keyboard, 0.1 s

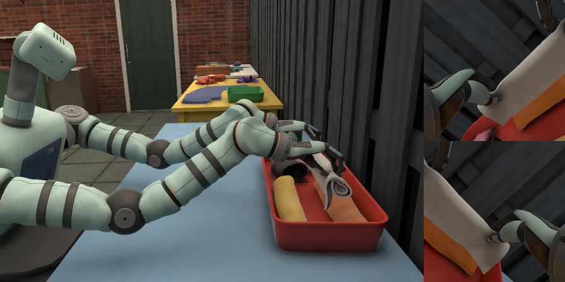R 242 293 683, 54 84 -2, 84 -54 -4, 7, tips 13 37 105, 18 55 106, 4 59 104. L 248 292 853, 54 84 -2, -84 54 4, 9, tips 13 -37 104, 19 -56 106, 4 -62 105. Base. Camera 425, -1 29 96, 100 4 0

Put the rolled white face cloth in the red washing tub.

R> x7 L> x9
